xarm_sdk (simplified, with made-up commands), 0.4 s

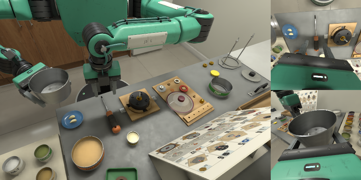R 537 -170 142, 63 73 -26, 76 -65 -1, 105. L 557 -1 132, 0 0 -100, -2 100 0, 54. Base. Camera 934 2 550, -65 19 -74, 22 97 6
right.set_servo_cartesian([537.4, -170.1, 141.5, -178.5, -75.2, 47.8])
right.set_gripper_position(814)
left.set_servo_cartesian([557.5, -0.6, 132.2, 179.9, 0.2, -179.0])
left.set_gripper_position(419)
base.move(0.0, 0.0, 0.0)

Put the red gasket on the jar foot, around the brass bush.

right.set_servo_cartesian([537.2, -170.1, 142.2, -178.5, -75.3, 47.7])
right.set_gripper_position(767)
left.set_servo_cartesian([557.4, -0.5, 132.2, 179.9, 0.2, -179.0])
base.move(0.0, 0.0, 1.4)
